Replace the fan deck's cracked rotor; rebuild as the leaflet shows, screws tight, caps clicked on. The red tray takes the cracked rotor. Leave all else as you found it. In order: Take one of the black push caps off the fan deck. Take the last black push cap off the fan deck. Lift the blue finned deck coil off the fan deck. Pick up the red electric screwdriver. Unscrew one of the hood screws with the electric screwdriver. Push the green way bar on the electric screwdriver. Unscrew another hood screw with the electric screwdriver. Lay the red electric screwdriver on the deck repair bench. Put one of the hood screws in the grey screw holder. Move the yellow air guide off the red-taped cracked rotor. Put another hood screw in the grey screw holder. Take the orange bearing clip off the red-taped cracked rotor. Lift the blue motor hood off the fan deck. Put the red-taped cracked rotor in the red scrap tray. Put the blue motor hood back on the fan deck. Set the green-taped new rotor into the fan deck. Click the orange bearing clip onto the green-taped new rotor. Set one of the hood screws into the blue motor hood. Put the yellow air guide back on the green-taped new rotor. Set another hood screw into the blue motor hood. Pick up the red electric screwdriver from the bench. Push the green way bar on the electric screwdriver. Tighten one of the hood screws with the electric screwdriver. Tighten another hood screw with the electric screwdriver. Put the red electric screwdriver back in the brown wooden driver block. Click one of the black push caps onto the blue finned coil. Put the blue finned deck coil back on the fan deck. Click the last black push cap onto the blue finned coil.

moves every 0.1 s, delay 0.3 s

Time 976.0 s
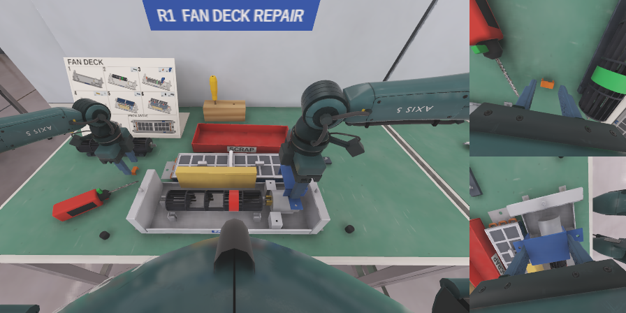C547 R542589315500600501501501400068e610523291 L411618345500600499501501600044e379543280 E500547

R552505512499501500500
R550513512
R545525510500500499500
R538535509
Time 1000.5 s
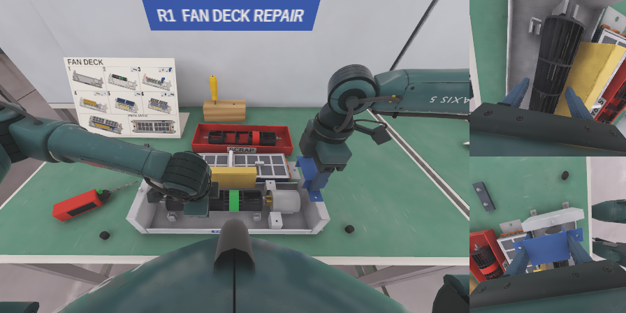C547 R540588314501600499500499400068e610521291 L480609311500595530501470595071e406542304 E500547

R484528496 L485474501498500501500
R494521498 L473479511496500500500
R498513500 L463484518495500499472e460489470
R500506500 L458489522495500500500e460491467
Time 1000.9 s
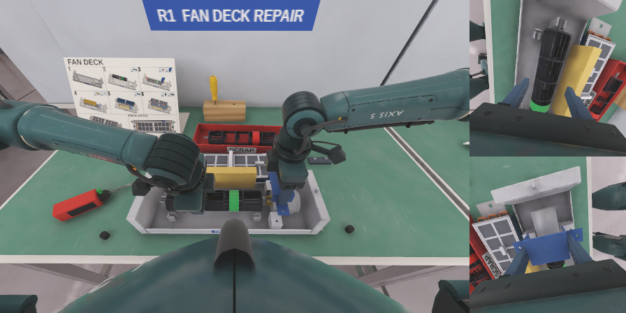C547 R526598311500600499500499400068e599525301 L476597309499596529501471596071e402535302 E500547

R500502500e499498500 L456492524495500500500
L456494525495500500500
L455496526495500500500
L456498526495500500500
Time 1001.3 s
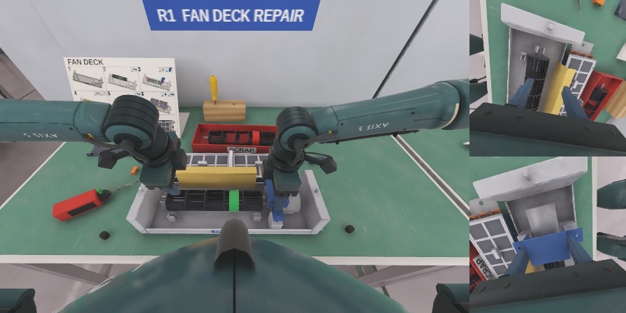C547 R526602311500600500500500400068e598527301 L456591319500598519501481598045e386531288 E500547

L456499526495500501500
L456502526495500501500
L456505526495500500500
L457510526495500500500
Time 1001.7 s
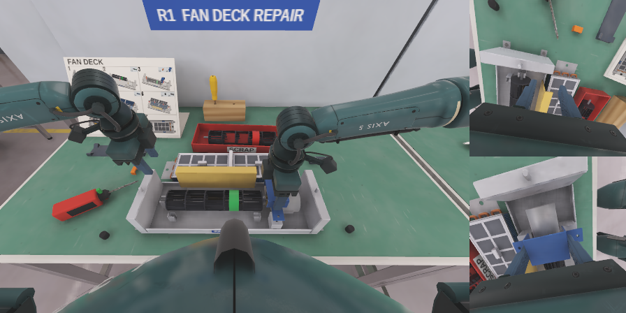C547 R526602311500600500500500400068e598526301 L437590330500599511501489599043e378533278 E500547

L459516524496500501500e500501500
L463525521496500501500e502505504
L470531518497500501500e503509505
L481534512
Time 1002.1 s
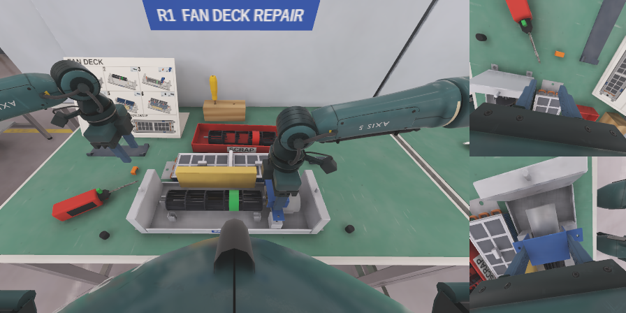C547 R526602311500600500500500400068e598526301 L418596341500600503501497600043e377534276 E500547

L491531507500500500500
L497523503500500500500
L499515501
L500507500
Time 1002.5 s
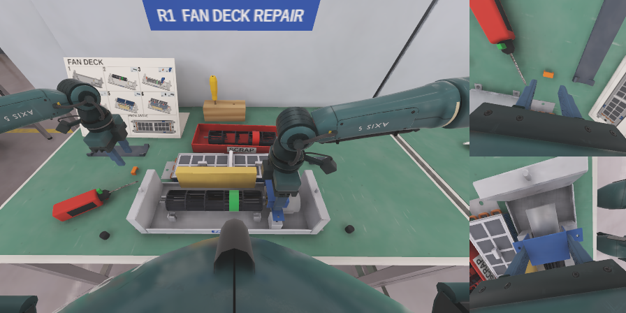C547 R526602311500600500500500400068e598526301 L411609345500600500501500600043e378539278 E500547

hold
hold
hold
hold
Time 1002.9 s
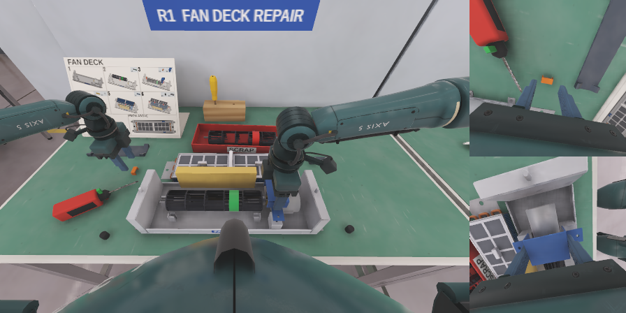C547 R526602311500600500500500400068e598526301 L411613345500600500501500600043e379540279 E500547

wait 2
R500503500
R500507500
R500510500
R500512501
R500512501
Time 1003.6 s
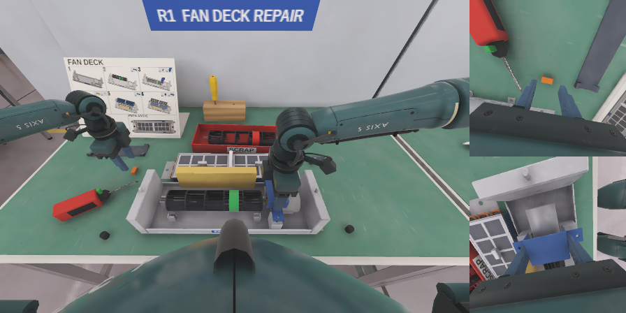C547 R526604311500600499500499400068e598527302 L411613345500600500501500600043e379540279 E500547

R500510500
R500505500
hold
hold
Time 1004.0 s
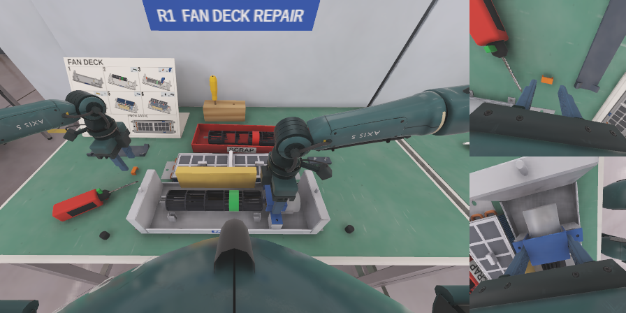C547 R526608311500600499500499400068e597530302 L411613345500600500501500600043e379540279 E500547

L501504500
L501508500
L500515500
L500520500500499500500
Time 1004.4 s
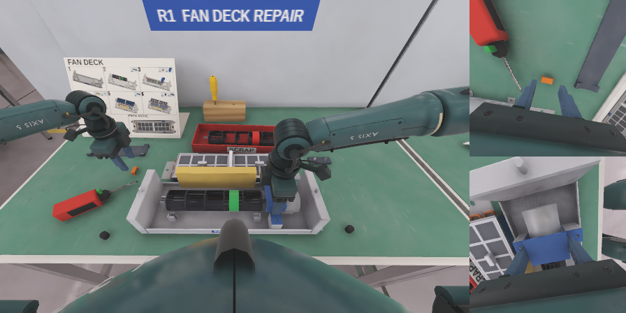C547 R526608311500600499500499400068e597530302 L411613345500600500501500600043e379540279 E500547

L500519500
L500516500
L500511500
L500507500
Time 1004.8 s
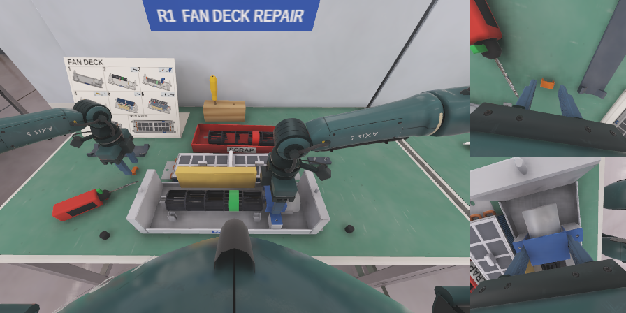C547 R526608311500600499500499400068e597530302 L411621345500600500500500600043e379543280 E500547

hold
R500502500501500500500
L500500500500500500460
L500500500500500500460
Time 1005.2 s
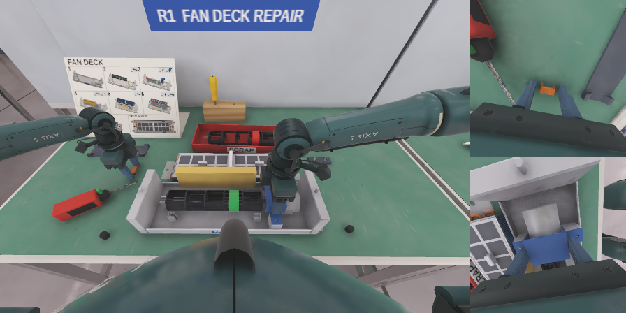C547 R526608311500600499500499400068e597530302 L411624345500600500500500600043e380544281 E500547

L500500500500500500460
L500500500500500500466
hold
hold
hold
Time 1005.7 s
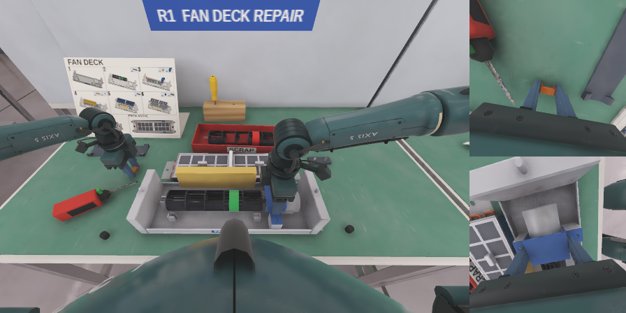C547 R526608311500600499500499400068e597530302 L411624345500600500500500600026e380544281 E500547

hold
R501501500 L500497500
R500500500500500500500 L500493500
L500486500
R500500500500500500516 L501479500
L503470497
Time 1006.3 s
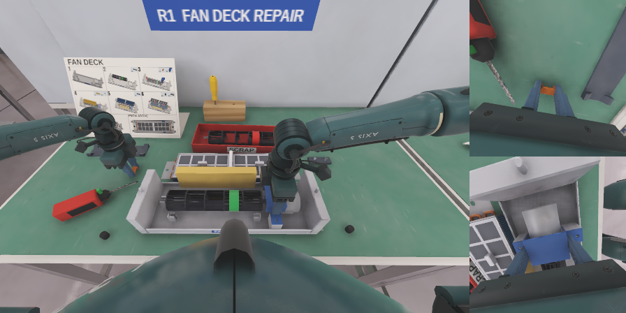C547 R526608311500600499500499400068e597530302 L411622345500600500500500600026e380544280 E500547

L507462493
L516461485e494484493
L524463479499500499500e496485493
L529468473e496488493
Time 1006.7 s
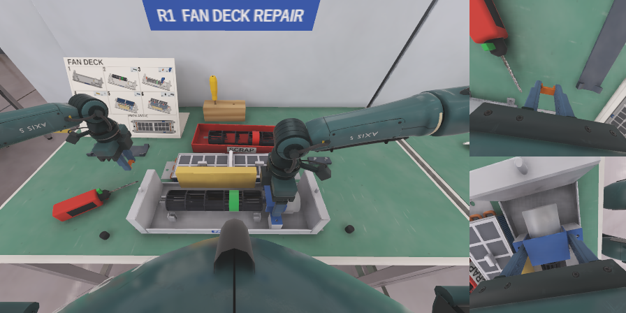C547 R526608311500600499500499400084e597530302 L413610344500600501500499600026e378540278 E500547

L533474469
L536480467
R500499500 L537484467499501500500
R500495500 L538492466498501500500
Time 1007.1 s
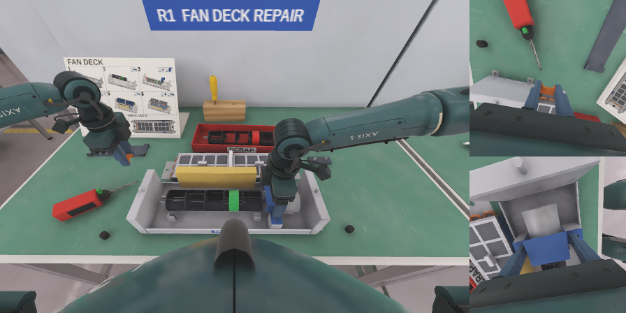C547 R526608311500600499500499400084e597530302 L425595333500600501500499600026e376534275 E500547

R500490500 L538500466
R500480500 L533515471499500499500
R501472501500501500500 L526528477
R507472507500507500500 L515533486
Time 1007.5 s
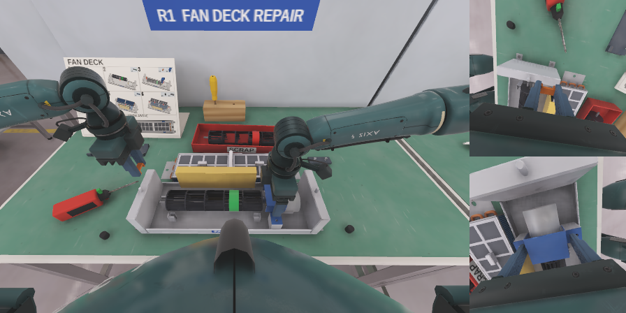C547 R526605311500600499500499400084e597529302 L443592317500600500501500600026e378533277 E500547

R514476513499513499500 L507531494e504509506
R522483519499521499500 L503524498
R529490524499528499460 L501515500
R533496527499531498460e516497487 L500507500
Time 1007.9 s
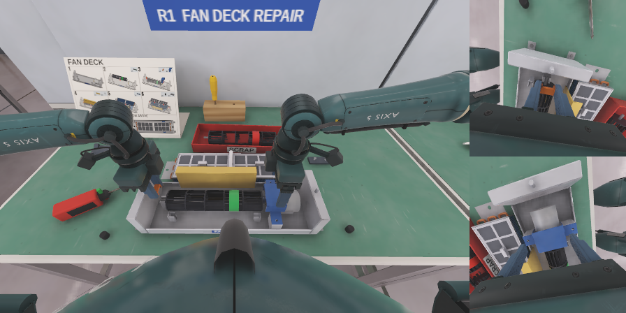C547 R530594315501600498486498401084e601524299 L449606311500600499501501600026e380537281 E500547

R533499528499531498460e511498490
R533500528500531498460e510500491
R533502527500531498460
R533503527499531498467
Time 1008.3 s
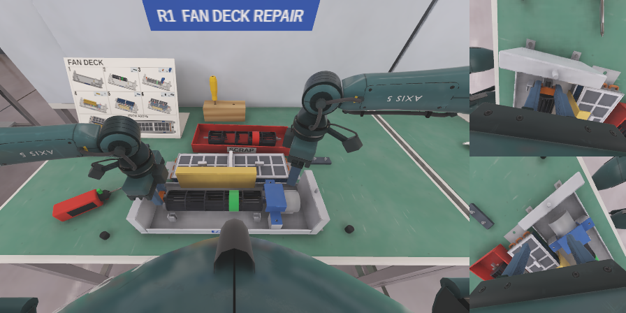C547 R542592325502600496448498415064e607522294 L449608311501600499501501600026e380539282 E500547

R533505527499531498500
R533506527500531498500
R532507527500530498500
R532509527500530498500
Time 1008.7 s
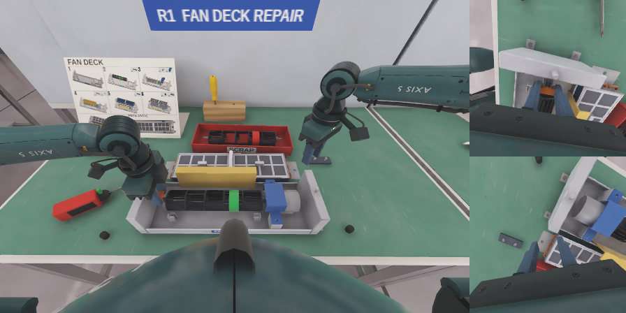C547 R559593339502600494411499454023e610524291 L449608311501600500501500600026e380539282 E500547

R532512527500531498500
R532516527500531498500
R530522526500529498500e492509508
R524527520500523499500e491512510
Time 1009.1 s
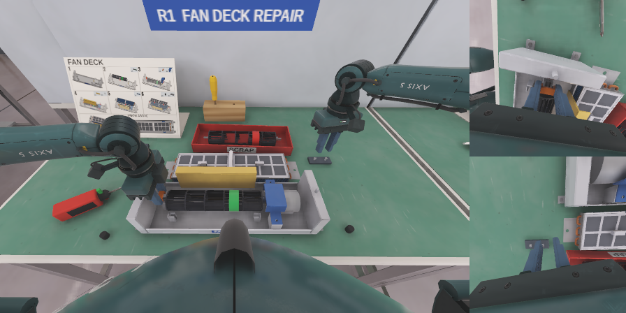C547 R573598351501600492400501499022e610527292 L449608311501600500501500600026e380539282 E500547

R516529514500515499500e491513509
R508523507501507499500e495512506
R502515502501502499500e498506502
R501507500e499504502
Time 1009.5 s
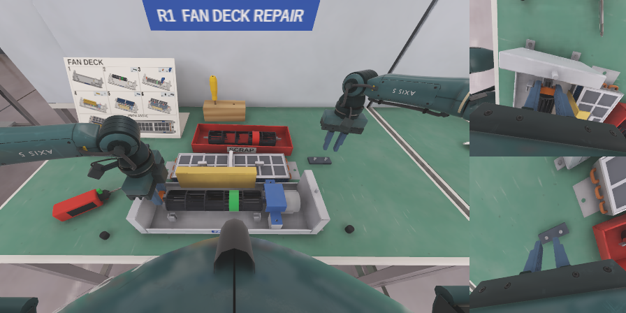C547 R581608359499600490404502528022e606532296 L449608311501600500501500600026e380539282 E500547

Re500502500
hold
hold
hold
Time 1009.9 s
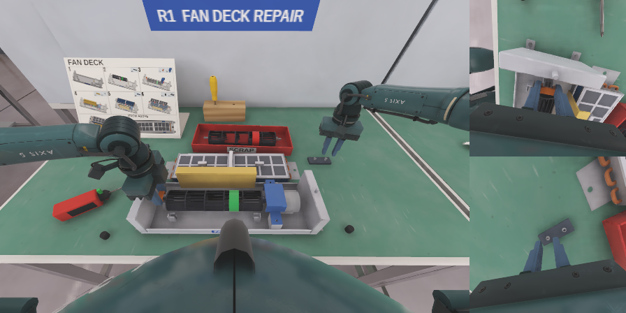C547 R582612359500600491405503530022e606534297 L449608311501600500501500600026e380539282 E500547

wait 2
R500502500 L500502500
R500505500 L500505500499500500500
R499509499 L500509500
R499512498500501500500 L500511500
R500514498 L500511500
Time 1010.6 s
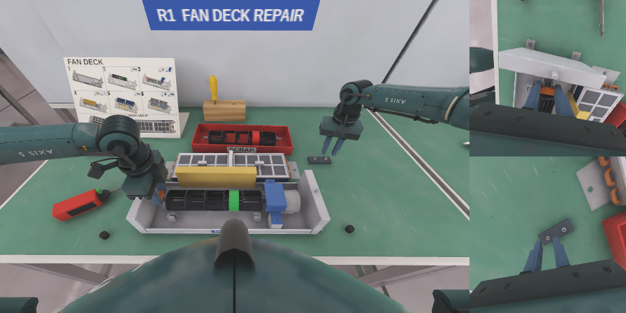C547 R582613359500600491405503530022e606535297 L449608311501600499501501600026e381539282 E500547

R500513499500500500478 L501510500
R500507500 L500510500
R500503500 L500512500
L500512500
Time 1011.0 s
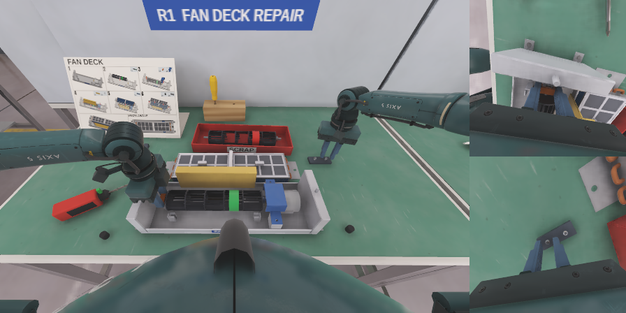C547 R582618359500600491405503531022e605537297 L449612311501600499501501600026e381541282 E500547

hold
L500508500
L500504500
L500500500
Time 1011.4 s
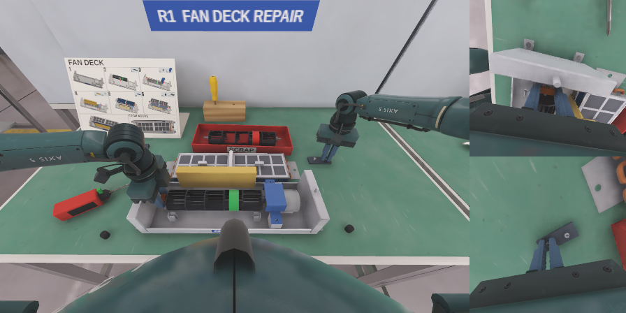C547 R582619359500600492405503531008e605538298 L449613312500600499501501600026e381541283 E500547

R500501501 L500498500500500500500
L500497500
hold
hold
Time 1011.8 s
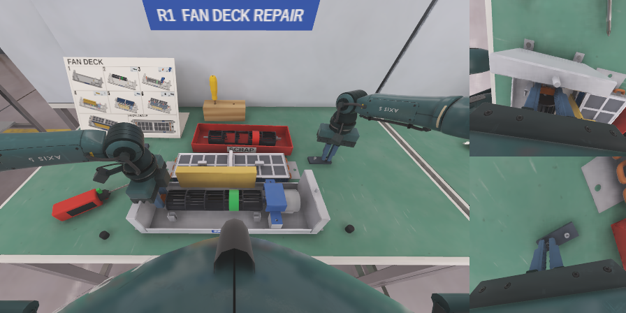C547 R582619359500600491405503531008e605537297 L449612311500600499501501600026e381541282 E500547

R500497500 L500498500
R500493500 L500500500500500500512
R500488500
R499485499 L500500500
R495482497
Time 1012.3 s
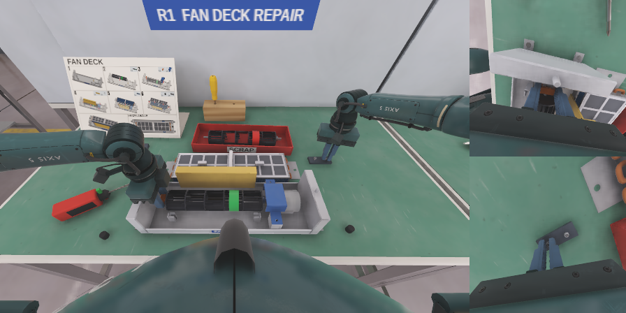C547 R582617359500600491405503530008e606537297 L449612311500600499501501600032e381541282 E500547

R489480493
R478480487499500501500
R467482481
R460486477e500486498
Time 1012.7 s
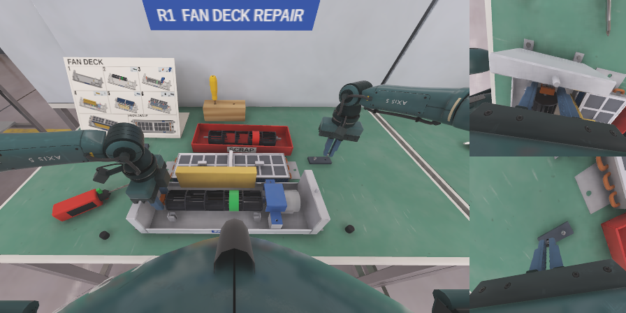C547 R579610357500600492405503531008e607533295 L449612311500600499501501600038e381541282 E500547

R457489476500500500500 L500500500
R456492475 L500497500
R456494475 L500493500
R456494476 L500487500
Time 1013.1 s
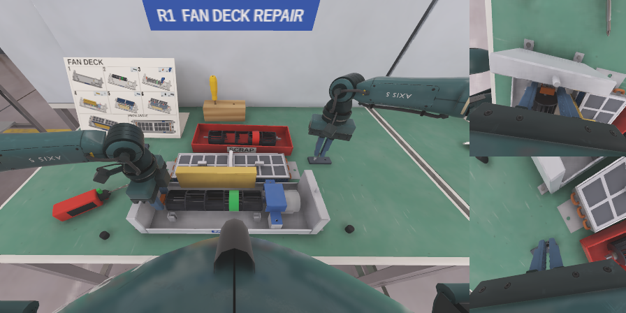C547 R563603347500600491405503530008e607528295 L449612311500600499501501600038e381541282 E500547

R456495476 L500480500
R456497476 L502471501
R458499477e480494512 L505465503e503483504
R464502480 L514468509
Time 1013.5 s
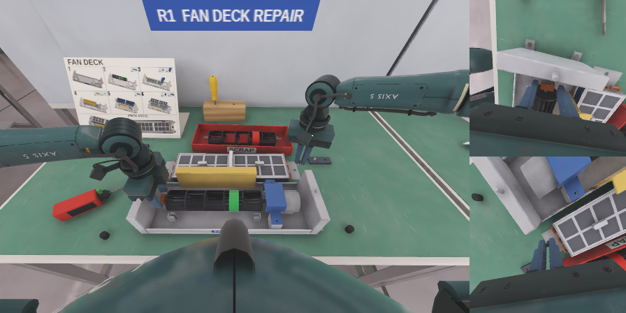C547 R542601335500600491405503530008e602525298 L449605311500600499501501600038e380539282 E500547

R472505484 L524476515500500500508
R482507490500500501500 L533488521
R491507495 L538498524
R497505498 L540503525
